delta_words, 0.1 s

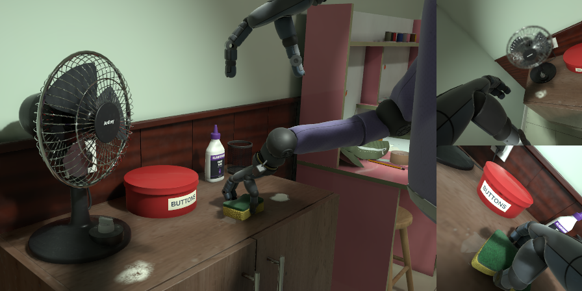R 68 406 1005, 0 100 0, -75 0 66, 44, tips 16 7 105, 26 66 106, 7 66 106. L 70 41 641, 0 100 0, 100 0 5, 83, tips 17 11 104, 26 -92 107, 7 -92 107. Camera 1225, 1 24 97, 100 -2 0

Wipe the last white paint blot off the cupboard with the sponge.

R left 27 down 2 near 31 tipaway 0 close 15t501506500i500497500m500497500 L left 1 down 1 tipaway 0
